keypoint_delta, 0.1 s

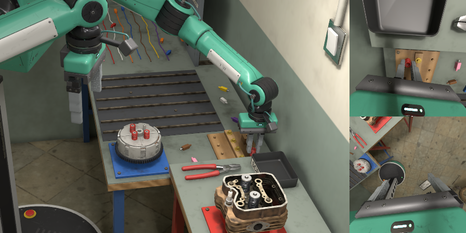R -141 636 978, 0 100 0, -20 0 -98, 110. L 305 1089 1445, 0 100 -1, -99 0 -10, 17. Base. Camera 1138, 3 56 83, 100 -5 0

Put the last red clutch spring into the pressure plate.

R500500500500500500500500500 L480478501505500500495500499 B500500500
